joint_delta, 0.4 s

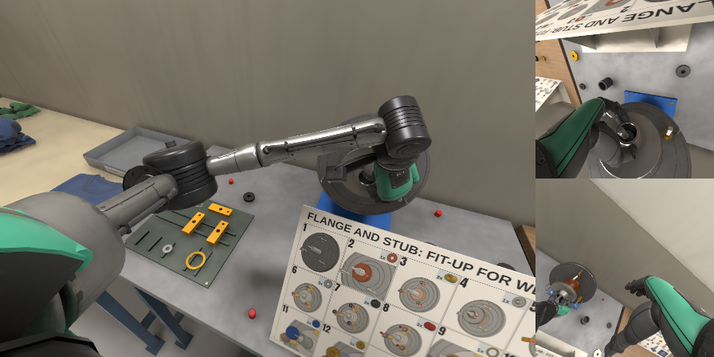R joints 126 35 -72 81 -95 106 -136, 472 -151 594, 0 0 -100, 100 0 0, 96, tips 15 -12 123, 21 106 124, 4 106 125, -13 107 122, -28 104 102. L joints 70 19 -67 97 45 -90 -67, 536 8 232, 78 35 -51, 20 64 74, 44, tips 15 -17 124, 24 -76 125, 6 -77 125, -10 -40 60, -21 -40 55. Torso joints 363. Base. Head 26 39. Camera 88 37 564, 68 33 -65, 43 -90 -1

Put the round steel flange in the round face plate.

R499499499498499499498500 L510482512461536481483485t501477495i499511498m500511497r500499497l500499497 B500500500
